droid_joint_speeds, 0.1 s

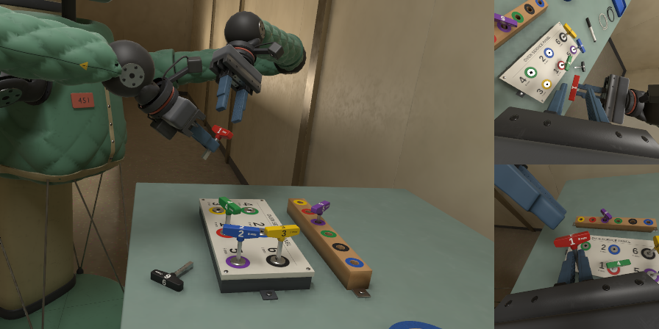R joints -46 113 49 129 110 -30 -10, 663 -211 179, 39 67 -62, 87 -50 1, 8. L joints 103 28 -86 114 90 -54 72, 675 -165 240, 24 -64 -74, -39 -75 53, 36. Torso joints 507. Camera 1025 -849 361, -38 88 -28, 90 43 11

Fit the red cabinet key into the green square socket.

[-0.12, -0.03, 0.13, -0.04, 0.26, 0.02, -0.34, 1.00, 0.00, 0.00, 0.00, 0.00, 0.00, 0.00, 0.00, 0.68, 0.000]
